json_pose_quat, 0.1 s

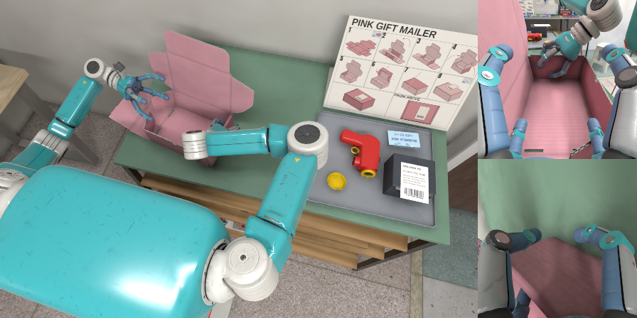R 460 -90 865, 67 -17 -73, -42 72 -56, 52, tips 0 -32 123, 32 0 123, 0 33 124, -32 0 123. L 469 149 952, -18 -98 -10, -70 5 72, 120, tips 0 67 123, 67 0 123, 0 -67 123, -66 0 123. Base. Camera -16 -289 1723, 42 15 -90, 29 -96 -2
{"right": {"position": [0.460, -0.090, 0.865], "rotation": [0.307, -0.312, 0.875, -0.208], "gripper": 0.052, "thumb": [0.000, -0.032, 0.123], "index": [0.032, 0.000, 0.123], "middle": [0.000, 0.033, 0.124], "ring": [-0.032, 0.000, 0.123]}, "left": {"position": [0.469, 0.149, 0.952], "rotation": [0.641, 0.662, -0.338, 0.194], "gripper": 0.120, "thumb": [0.000, 0.067, 0.123], "index": [0.067, 0.000, 0.123], "middle": [0.000, -0.067, 0.123], "ring": [-0.066, 0.000, 0.123]}, "base": [0.000, 0.000, 0.000]}

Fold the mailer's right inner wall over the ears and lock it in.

{"right": {"position": [0.462, -0.092, 0.854], "rotation": [0.315, -0.317, 0.867, -0.219], "gripper": 0.050, "middle": [0.000, 0.032, 0.124]}, "left": {"position": [0.467, 0.148, 0.945], "rotation": [0.641, 0.659, -0.339, 0.198], "gripper": 0.121, "ring": [-0.085, 0.000, 0.115]}}
